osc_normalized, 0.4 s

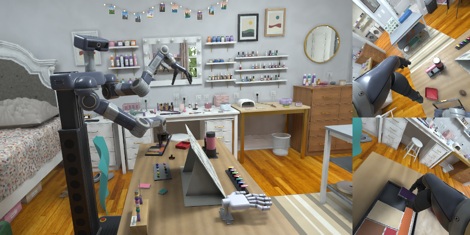R 397 263 32, -9 2 -100, 16 99 0, 14, tips 15 27 124, 15 66 125, 7 45 63, -10 43 56, -22 42 51. L 568 169 486, 0 0 -100, -100 0 0, 96, tips 15 12 123, 21 -106 124, 4 -106 125, -13 -107 122, -28 -104 102. Base. Camera 546 -1411 595, -1 98 -21, 100 0 -5

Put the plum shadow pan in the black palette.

[0.000, -0.016, -0.017, 0.000, 0.000, 0.000, 1.00, 0.009, -0.001, -0.001, 0.000, 0.000, 0.000, 0.000, 0.000, 0.000, 0.000, 0.000, 0.000, 0.000, 0.000, 0.000, 0.000, 0.000, 0.000, 0.000, 0.000, 0.000, -1.00, 0.000, 0.000, 0.000, 0.000, 0.000, 0.000, 0.000, 0.000, 0.000, 0.000, 0.000, 0.000, 0.000, 0.000, 0.000, 0.000, 0.000, 0.000]
